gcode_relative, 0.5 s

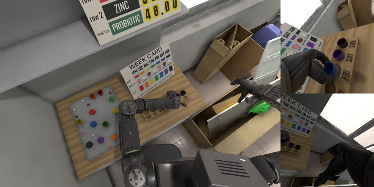R 420 -316 372, 0 0 -100, 100 0 0, 81, tips 13 -10 103, 18 89 104, 3 90 105, -11 90 102, -24 88 86. L 520 -57 65, 0 1 -100, -98 20 1, 33, tips 12 -15 105, 20 -61 105, 6 -61 106, -8 -35 48, -18 -35 43. Base. Camera 174 173 1009, 39 0 -92, -6 -100 -3

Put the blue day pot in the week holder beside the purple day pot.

T2 G91 G1 X0.2 Y0.0 Z-0.2 A0.0 B0.0 C0.0 S18.3
